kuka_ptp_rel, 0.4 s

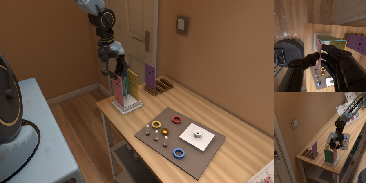R joints -71 42 -34 118 45 25 5, 517 395 1031, 15 3 -99, 99 -1 15, 0, tips 0 -12 175, 30 9 178, 0 9 178, -30 9 178. Torso joints 684. Base. Camera 158 -308 1474, 46 68 -57, 81 -58 -3

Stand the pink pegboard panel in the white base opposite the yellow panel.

PTP_REL {A1 0.39, A2 0.33, A3 0.51, A4 -0.06, A5 0.29, A6 -0.41, A7 -0.25}
SET_middle({middle_x 0.0, middle_y -1.1, middle_z -0.3})
